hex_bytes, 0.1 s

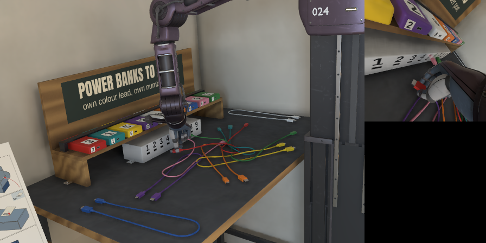R -54 453 1212, 0 100 0, 14 0 99, 11, tips 12 27 105, 20 50 105, 6 51 105, -8 34 50, -18 33 45. Base. Camera 1322, -2 29 96, 100 9 0

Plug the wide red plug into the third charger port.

7B07D87CC8018028CCFFF8008008008008008008008008008018057EE800800800800800800
